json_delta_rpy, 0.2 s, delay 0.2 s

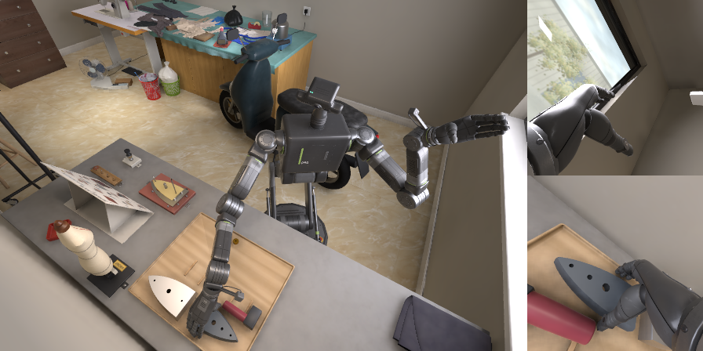R 666 -481 24, 0 1 -100, 81 -59 0, 96, tips 15 -11 123, 21 105 124, 4 106 125, -13 106 122, -28 104 102. L 412 310 663, 84 -32 44, 0 -81 -59, 96, tips 15 12 123, 21 -106 124, 4 -106 125, -13 -107 122, -28 -104 102. Base. Camera 928 -338 1088, -67 8 -74, 9 100 3

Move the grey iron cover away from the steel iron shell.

{"right": {"grip": 0.94, "thumb": {"thumb_x": 0.0, "thumb_y": 9.1, "thumb_z": 0.6}, "index": {"index_x": 0.1, "index_y": -2.2, "index_z": 1.1}, "middle": {"middle_x": 0.0, "middle_y": -5.2, "middle_z": 0.0}, "ring": {"ring_x": 0.1, "ring_y": -5.6, "ring_z": -0.2}, "little": {"little_x": 0.0, "little_y": -2.0, "little_z": 0.6}}}
